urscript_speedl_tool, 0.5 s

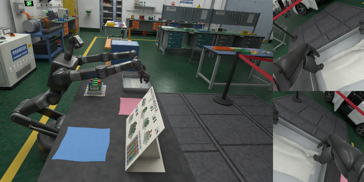R 117 638 1514, -7 98 16, 99 5 11, 16, tips 15 25 125, 15 68 126, 6 43 74, -10 40 66, -21 39 59. L 97 637 1713, -3 98 -18, -99 -5 -11, 16, tips 15 -25 124, 15 -69 125, 7 -43 74, -10 -40 66, -22 -39 60. Base. Camera 1513, 3 44 90, 100 -8 0

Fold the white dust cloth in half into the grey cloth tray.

speedl(in_tool([0.002, 0.000, -0.009, -0.02, 0.00, 0.00]), a=5) # right
rq_move(212) # right
set_thumb([0.000, 0.000, 0.000]) # right
set_index([0.000, 0.000, 0.000]) # right
set_middle([0.000, 0.000, 0.000]) # right
set_ring([0.000, 0.000, 0.000]) # right
set_little([0.000, 0.000, 0.000]) # right
speedl(in_tool([0.000, 0.000, -0.008, 0.01, 0.00, 0.00]), a=5) # left
rq_move(212) # left
set_thumb([0.000, 0.000, 0.000]) # left
set_index([0.000, 0.000, 0.000]) # left
set_middle([0.000, 0.000, 0.000]) # left
set_ring([0.000, 0.000, 0.000]) # left
set_little([0.000, 0.000, 0.000]) # left
set_base([0.000, 0.000, 0.000])
